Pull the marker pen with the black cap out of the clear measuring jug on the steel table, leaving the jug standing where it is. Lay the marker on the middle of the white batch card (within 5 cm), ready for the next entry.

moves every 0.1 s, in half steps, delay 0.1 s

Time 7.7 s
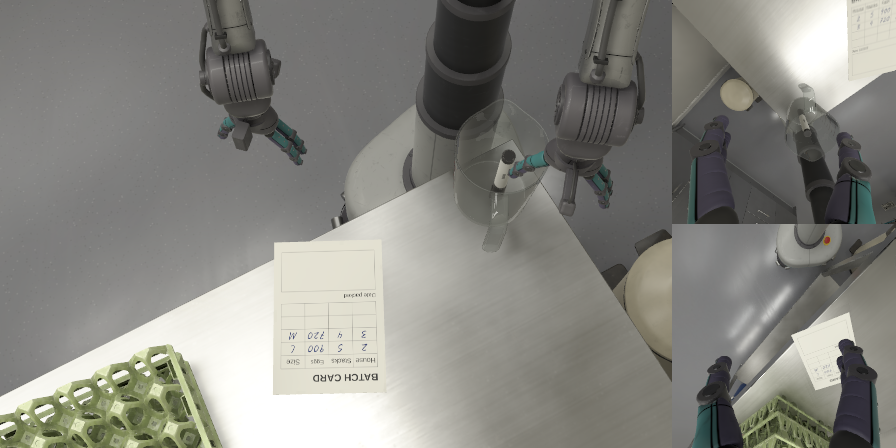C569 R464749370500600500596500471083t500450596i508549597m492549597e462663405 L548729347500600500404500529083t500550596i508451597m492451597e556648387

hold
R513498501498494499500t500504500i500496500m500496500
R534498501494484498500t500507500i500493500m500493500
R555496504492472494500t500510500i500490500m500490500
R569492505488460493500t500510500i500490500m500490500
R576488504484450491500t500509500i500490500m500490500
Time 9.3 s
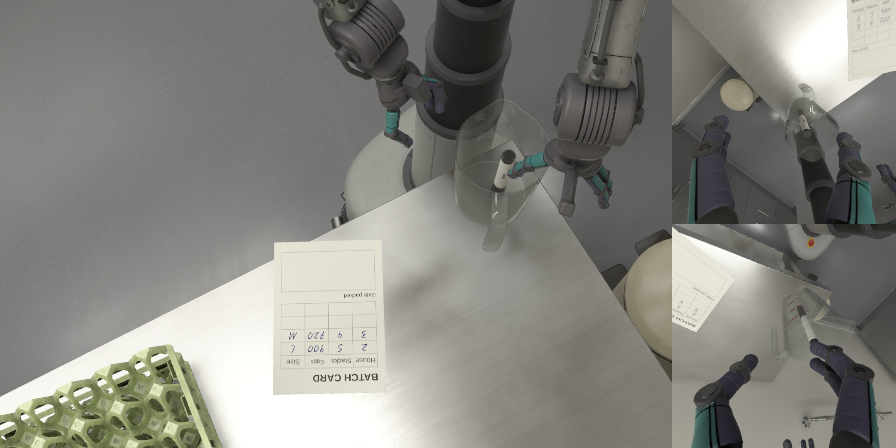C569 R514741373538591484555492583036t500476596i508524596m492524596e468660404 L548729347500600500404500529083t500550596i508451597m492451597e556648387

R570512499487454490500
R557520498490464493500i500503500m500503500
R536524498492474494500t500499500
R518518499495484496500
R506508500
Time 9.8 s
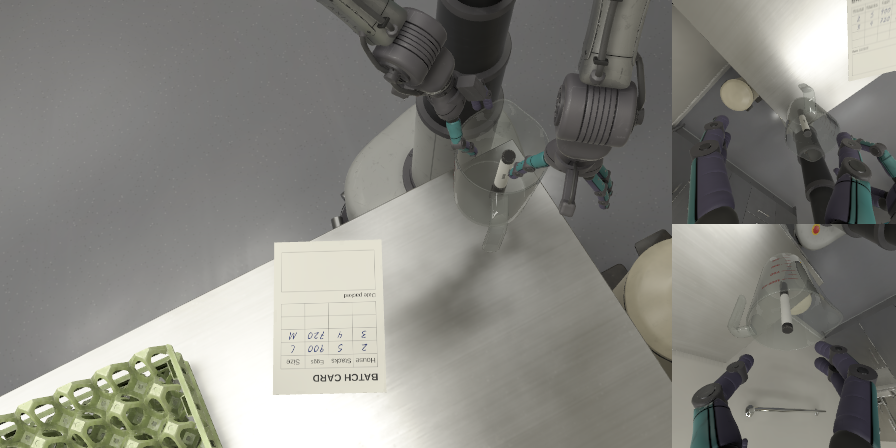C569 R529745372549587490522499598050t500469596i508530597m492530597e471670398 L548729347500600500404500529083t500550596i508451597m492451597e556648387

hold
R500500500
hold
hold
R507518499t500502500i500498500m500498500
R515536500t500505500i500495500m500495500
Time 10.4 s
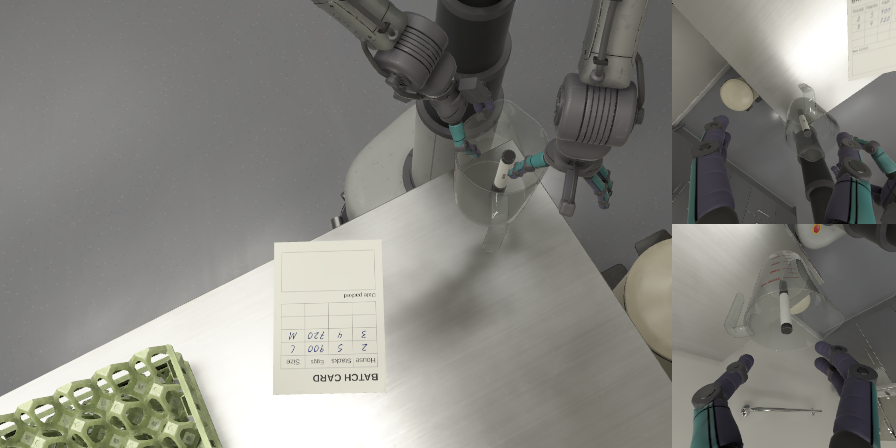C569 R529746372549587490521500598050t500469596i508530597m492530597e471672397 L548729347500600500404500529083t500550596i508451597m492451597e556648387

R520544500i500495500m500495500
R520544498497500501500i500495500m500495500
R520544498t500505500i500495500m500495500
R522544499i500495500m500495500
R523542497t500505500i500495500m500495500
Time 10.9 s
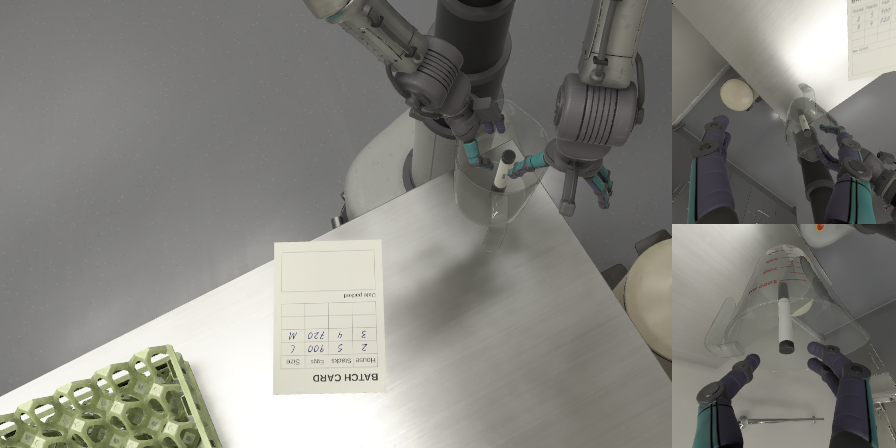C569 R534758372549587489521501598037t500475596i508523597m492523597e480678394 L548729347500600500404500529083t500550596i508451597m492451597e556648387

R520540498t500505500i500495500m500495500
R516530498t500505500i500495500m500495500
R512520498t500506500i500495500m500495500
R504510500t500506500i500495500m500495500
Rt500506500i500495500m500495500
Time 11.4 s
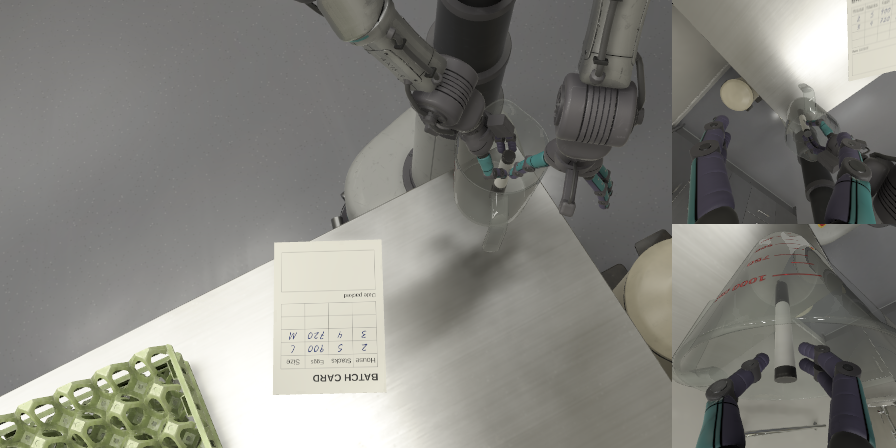C569 R539766371549587489521501598022t500483596i508516597m492516597e486686392 L548729347500600500404500529083t500550596i508451597m492451597e556648387

R500500500t500506500i500495500m500495500
Rt500506500i500495500m500495500
Ri500495500m500497500
Rt500500499i500495500m500500499
Rt500503499i500499500m500497499
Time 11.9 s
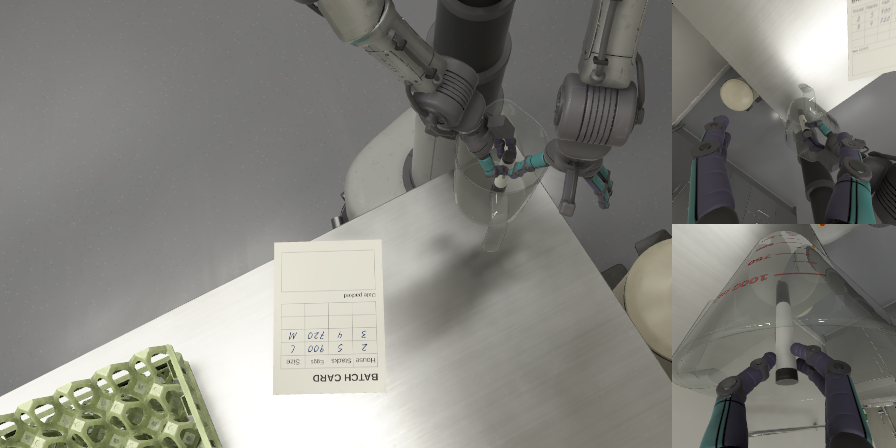C569 R539766371549587489521501598012t500489597i508511597m492513597e486687392 L548729347500600500404500529083t500550596i508451597m492451597e556648387

Rt500508497i500497498m500494498
Rt500512496i500495498m500492498
Rt500510496i500494498
Ri500494498
hold
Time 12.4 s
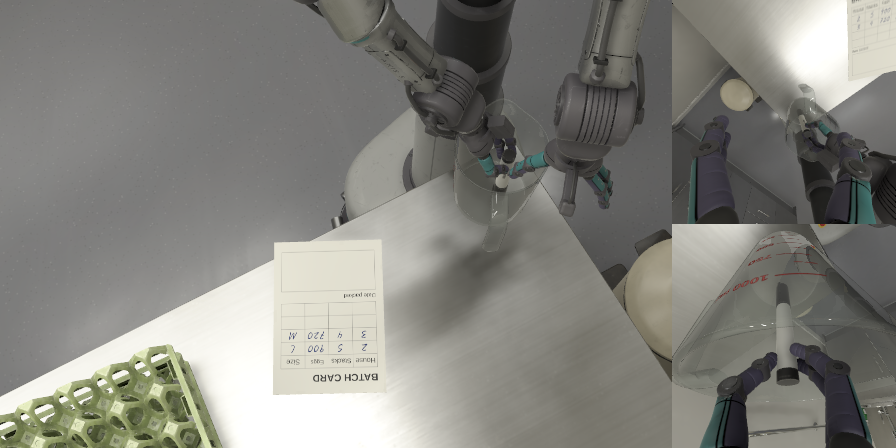C569 R539766371549587489521501598010t500490596i508510597m492513597e486687392 L548729347500600500404500529083t500550596i508451597m492451597e556648387

R500496500
R500482500
R500464500
R500438500
R499416502i500493497m500491496
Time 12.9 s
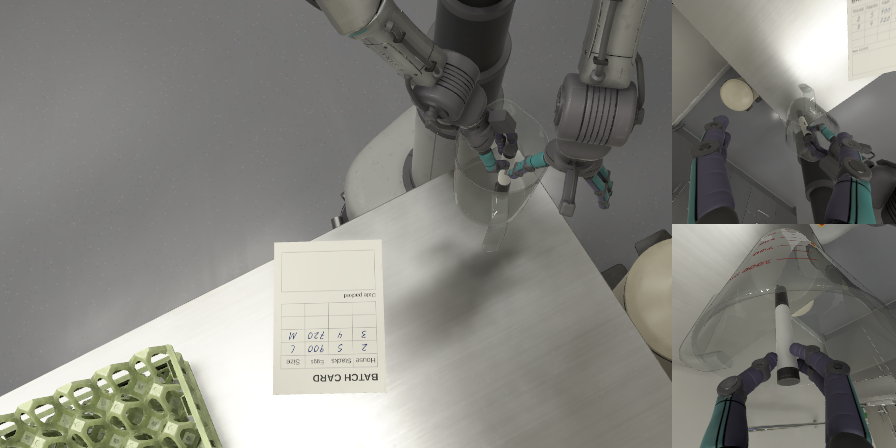C569 R539761371549587489521501598010t500490596i508510597m492513597e485684392 L548729347500600500404500529083t500550596i508451597m492451597e556648387

R499408502
R502408501t500509496
R502408501t500510496m500491497
R500410500
R500424500
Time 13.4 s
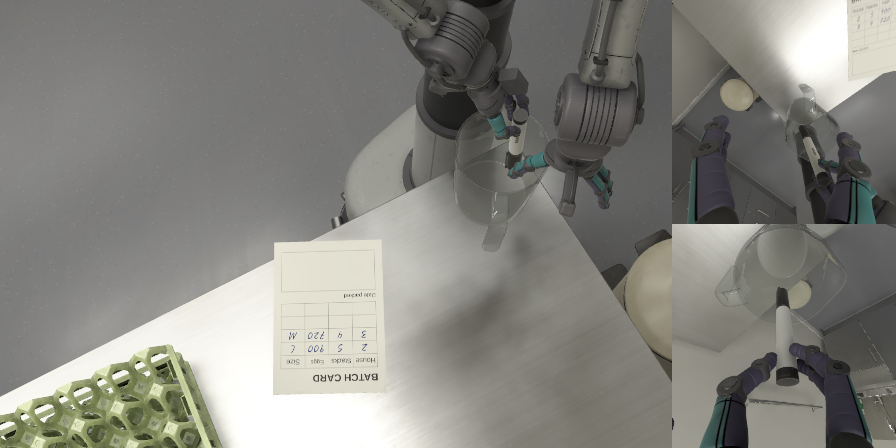C569 R539737371549587489521501598010t500490596i508510597m492513597e479668397 L548729347500600500404500529083t500550596i508451597m492451597e556648387

R499444502
R500468500
hold
hold
hold
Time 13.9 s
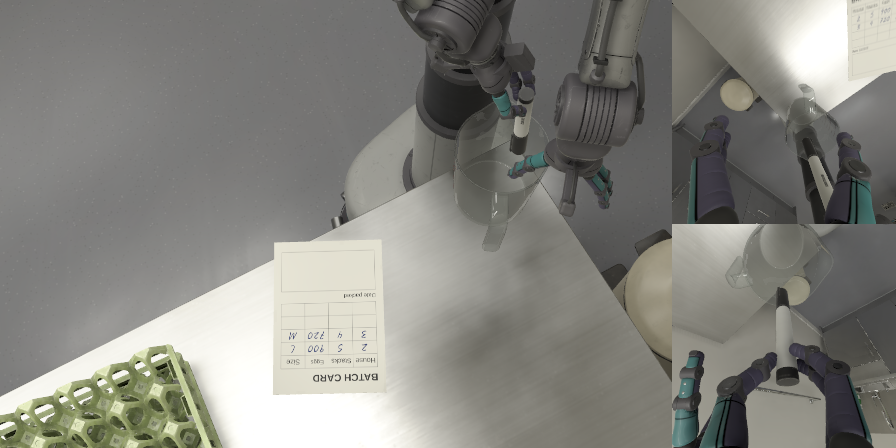C569 R539727371549587489521501598010t500490596i508510597m492513597e475663400 L548729347500600500404500529083t500550596i508451597m492451597e556648387

R486496498497494507500
R468492493491488516500
R452492486486480527500
R440494483482474533500
R434500481479470539500
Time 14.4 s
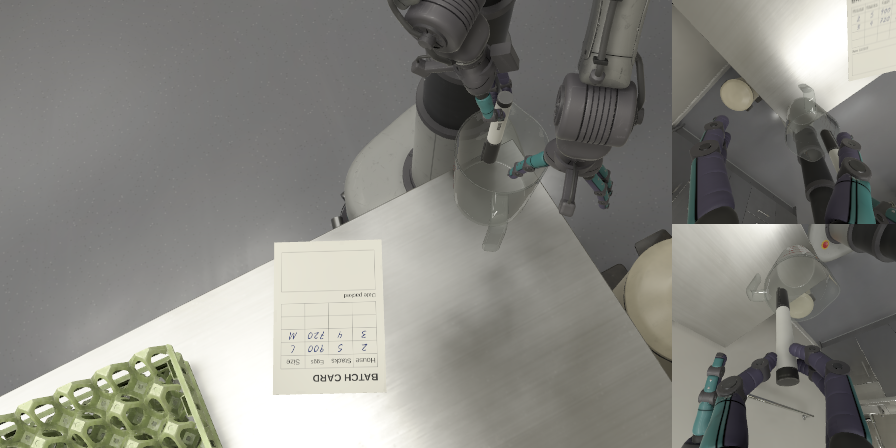C569 R531725369537592487509510599010t500490596i508510597m492513597e474661401 L548729347500600500404500529083t500550596i508451597m492451597e556648387

R432508480478468541500
R432516476478466543500
R432522476478468543500
R435532475478468543500
R437540473478468541500e517504492
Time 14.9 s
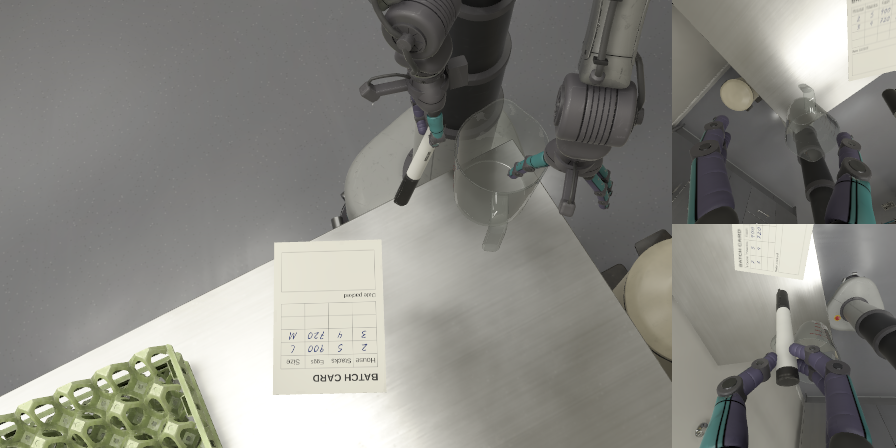C569 R512729362507596474473527592010t500490596i508510597m492513597e474657403 L548729347500600500404500529083t500550596i508451597m492451597e556648387

R442548473478468541500e523512486
R446554475478468543500t500511495i500492497m500490497e532518481
R448562474478468543500e534530475
R453566473478468543500e527546472
R457570473478466541500e521562470
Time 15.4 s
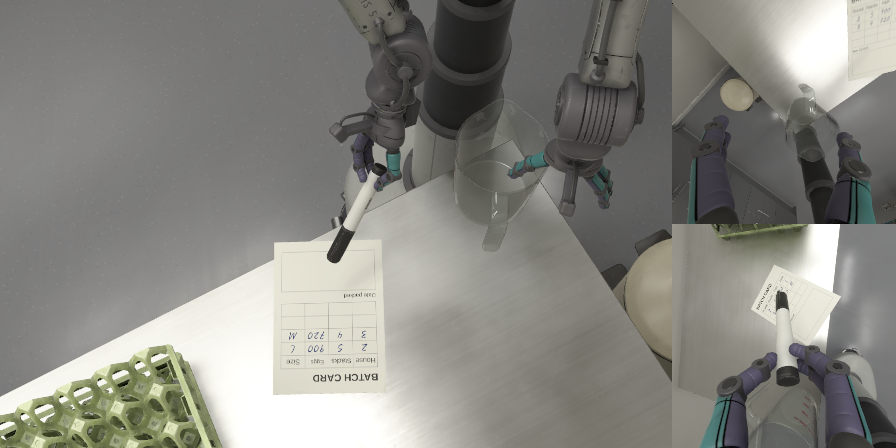C569 R497744354482586453437526573009t500490596i508509596m492513597e481661399 L548729347500600500404500529083t500550596i508451597m492451597e556648387

R461574475478466541500e514574471
R467576475478466543500e511586474
R473578478478468543500e513598479
R478580480478468543500
R482582481478466541500
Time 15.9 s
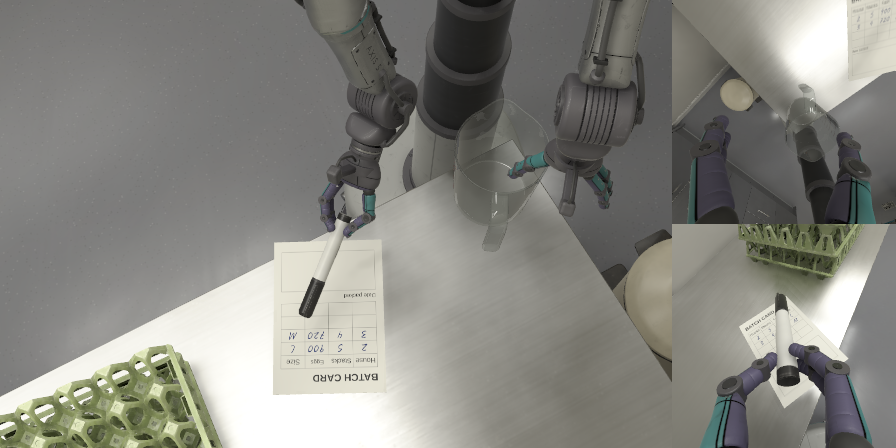C569 R487764347470565430411508546009t500490596i508509596m492513597e485682392 L548729347500600500404500529083t500550596i508451597m492451597e556648387

R485582483480470537500
R490582487482474532500
R495578491487480525500
R498570495490486518500
R499554497
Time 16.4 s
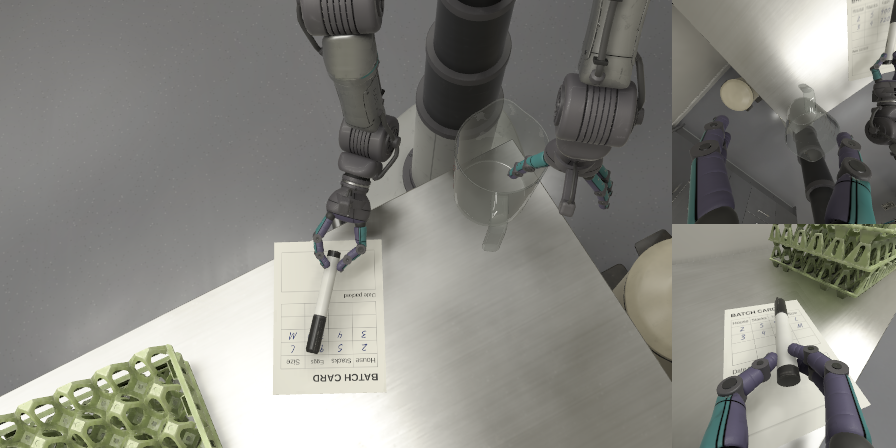C569 R485785343473544414404487523009t500490596i508509596m492513597e490711396 L548729347500600500404500529083t500550596i508451597m492451597e556648387

R497540501498498504500
R497526501
R500514500t500510496i500494498
R500506500t500508497i500496498m500491497
hold
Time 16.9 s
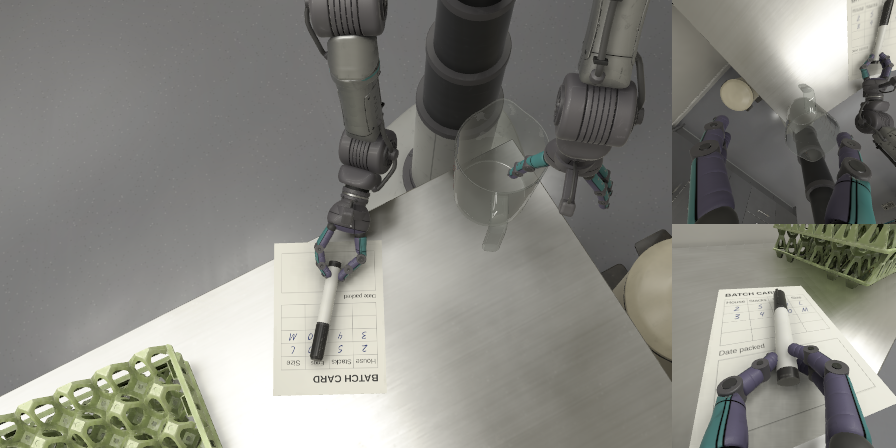C569 R485793343474542413404484522009t500490596i508509596m492513597e491725404 L548729347500600500404500529083t500550596i508451597m492451597e556648387

hold
hold
R500500500t500507498i500496499m500493498
Rt500503499i500499499m500497499
Rt500499500i500501500m500501500
R500500500
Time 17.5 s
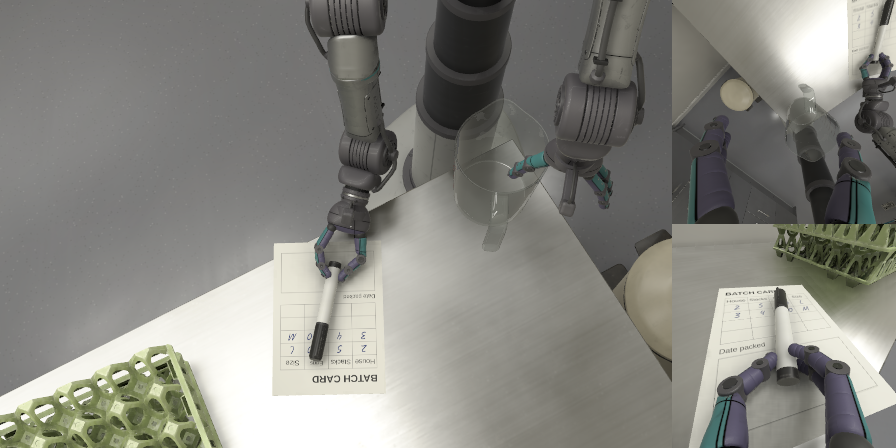C569 R485794343474542413404484522010t500490597i508509596m492513597e491726405 L548729347500600500404500529083t500550596i508451597m492451597e556648387

Rt500499500i500501500m500501500
Rt500499500i500502500
Rt500497499i500503500m500502499
R500498500t500493499i500507500m500505499
R500492500t500491500i500510501m500508500
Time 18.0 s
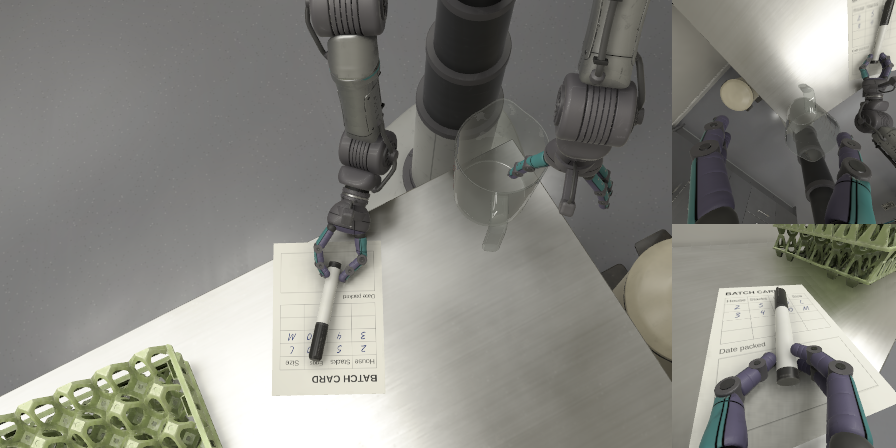C569 R484794343473542413404484522014t500488597i508511596m492515597e491726405 L548729347500600500404500529083t500550596i508451597m492451597e556648387

R500480500t500489500i500512501m500510500
R501460503t500489500i500513501m500511500e490444463
R502440505t500488500i500512500m500512500e488424456
R502430510t500488500i500512500m500512500
R503430512t500488500i500512500m500512500
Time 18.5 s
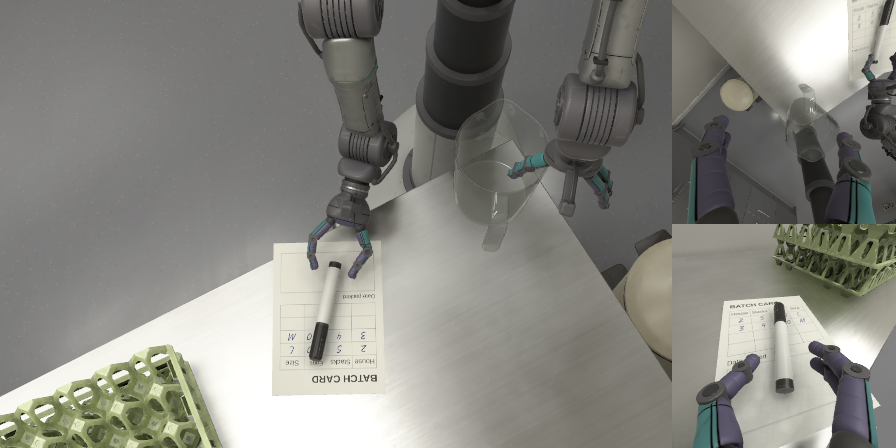C569 R485786343473542413404484522044t500472596i508527597m492528597e490715398 L548729347500600500404500529083t500550596i508451597m492451597e556648387

R503434514t500489500i500512500m500512500
R504436517t500489500i500512500m500512500
R502442516t500489499i500512499m500510499e496442490
R503454514i500508499e487454495
R501472507t500495500e490472498
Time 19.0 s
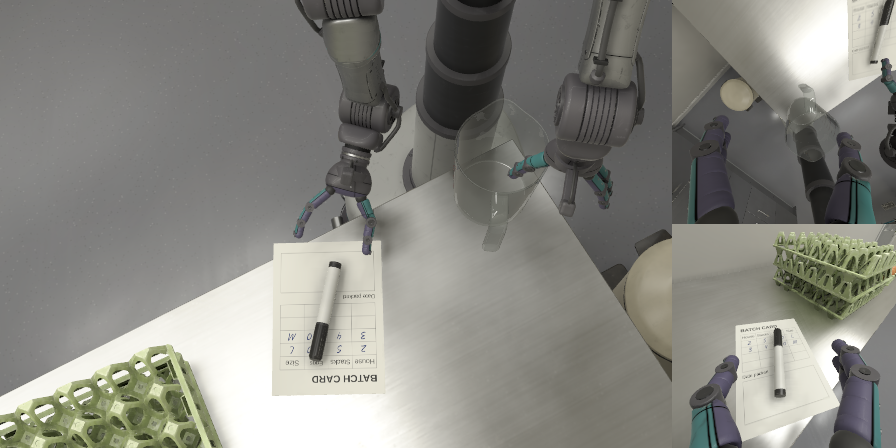C569 R485770347474542413404484522077t500456597i508544597m492545597e490696392 L548729347500600500404500529083t500550596i508451597m492451597e556648387

R501490503t500498500m500501500e494492500
Re500500500
hold
hold
hold
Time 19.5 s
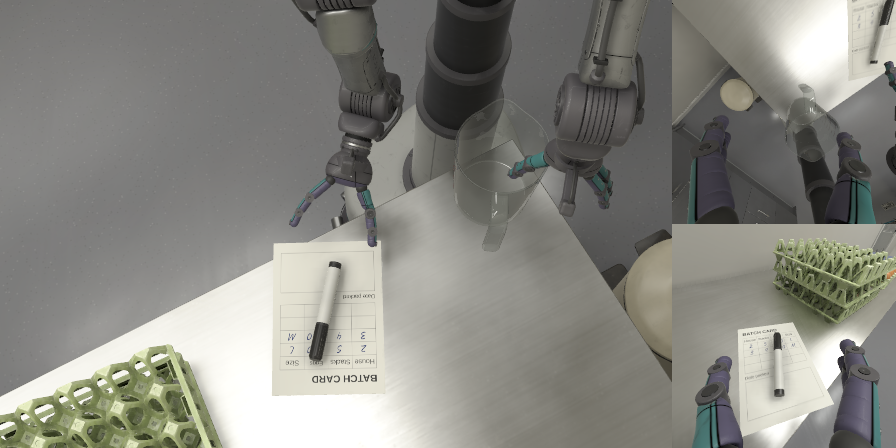C569 R486765348474542413404484522083t500450596i508550596m492549597e489692392 L548729347500600500404500529083t500550596i508451597m492451597e556648387

hold
hold
hold
hold
hold
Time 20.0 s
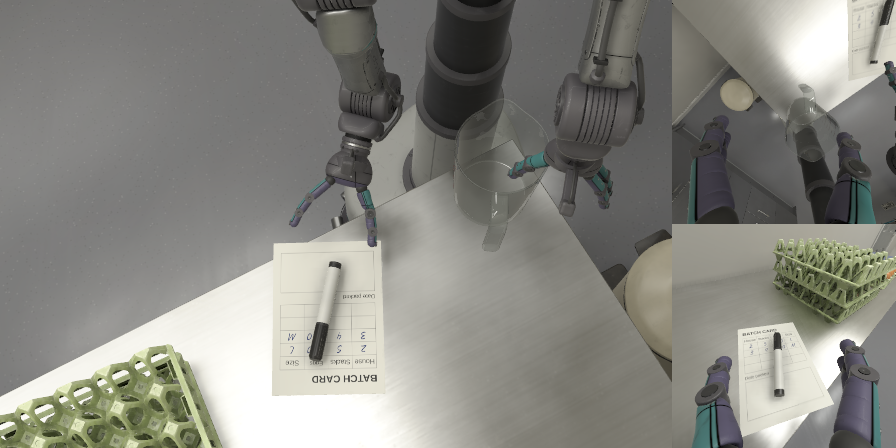C569 R486765348473542413404484522083t500450596i508550596m492549597e489692392 L548729347500600500404500529083t500550596i508451597m492451597e556648387

hold
hold
hold
hold
hold
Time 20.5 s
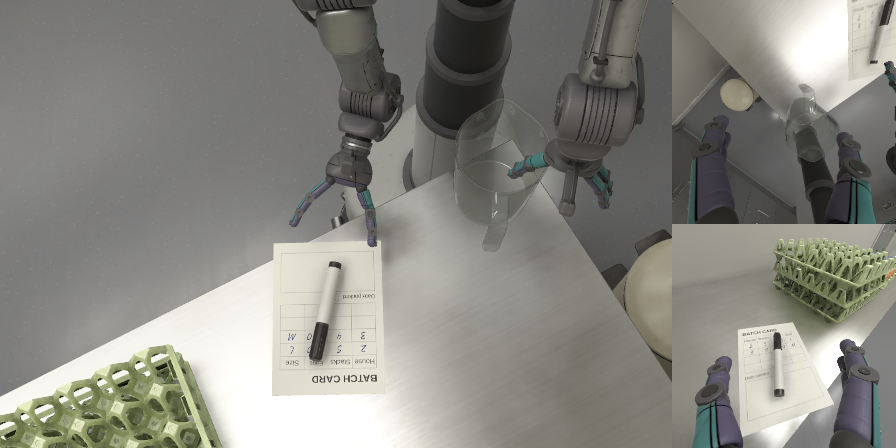C569 R486765348473542413404484522083t500450596i508550596m492549597e489692392 L548729347500600500404500529083t500550596i508451597m492451597e556648387

done
